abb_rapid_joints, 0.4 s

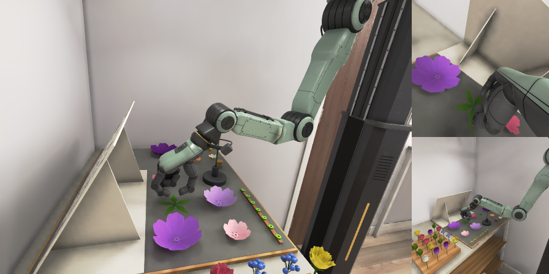R joints -37 13 91 -9 -68 15, 560 344 44, 0 0 -100, 93 38 0, 10, tips 22 36 129, 24 77 131, 8 52 89, -14 48 80. Torso joints 754. Base. Camera 437 836 391, 9 -95 -31, -99 -13 9
MoveAbsJ [-36.7,12.7,90.8,-9.2,-67.7,15.3], vmax, fine, tool0;
g_MoveTo 9.8;
Set_thumb [22.2,35.8,128.7];
Set_index [23.8,77.0,131.0];
Set_middle [8.1,52.4,89.4];
Set_ring [-13.6,48.2,79.6];
Set_torso [754.1];
Set_base [0.0,0.0,0.0];

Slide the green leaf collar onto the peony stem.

MoveAbsJ [-36.8,12.2,86.5,-9.6,-62.9,16.3], vmax, fine, tool0;
Set_thumb [22.3,35.6,128.7];
Set_index [23.8,77.1,131.0];
Set_middle [8.1,52.6,88.8];
Set_ring [-13.6,48.3,79.1];
